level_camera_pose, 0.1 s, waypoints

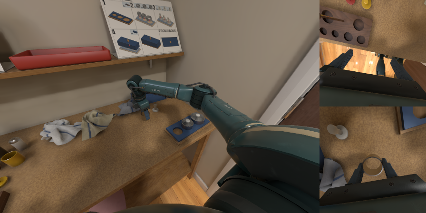R -85 405 485, 14 99 9, 52 1 -86, 52. L -460 262 51, 0 100 0, 85 0 52, 110. Base. Head -32 36. Camera 520, 0 58 81, 100 0 0
R479601371514599509552501414052 L385565263500600500585500552110 B500500500 E500500

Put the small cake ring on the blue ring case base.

R485597368514598510552501415049 E501500
